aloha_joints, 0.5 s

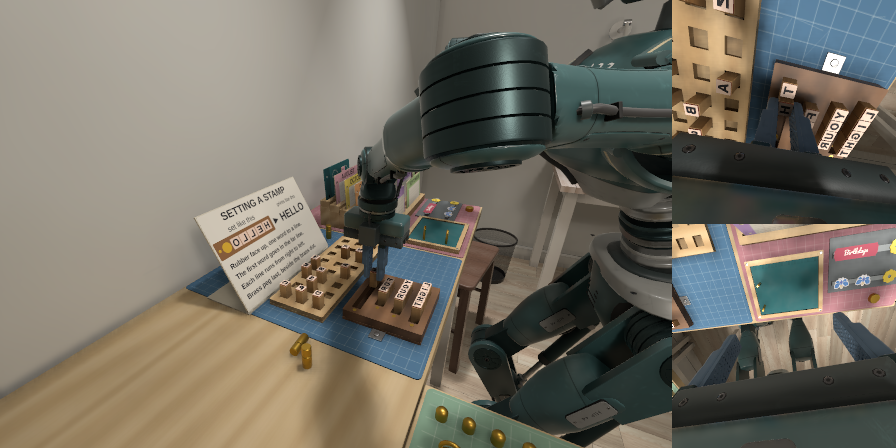R joints 95 39 -77 126 103 -101 88, 331 -118 231, 0 0 -100, 0 -100 0, 110. L joints 96 46 -115 110 -93 69 -32, 420 196 50, 0 0 -100, -100 10 0, 15. Torso joints 379. Base. Camera 281 717 387, 35 -84 -40, -92 -38 -1
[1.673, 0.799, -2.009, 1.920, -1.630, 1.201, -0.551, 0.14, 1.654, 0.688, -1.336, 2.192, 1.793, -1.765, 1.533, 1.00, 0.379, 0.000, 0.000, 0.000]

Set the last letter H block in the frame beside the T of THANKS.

[1.652, 0.789, -2.015, 1.910, -1.648, 1.185, -0.544, 0.00, 1.654, 0.688, -1.336, 2.191, 1.793, -1.765, 1.533, 1.00, 0.379, 0.000, 0.000, 0.000]
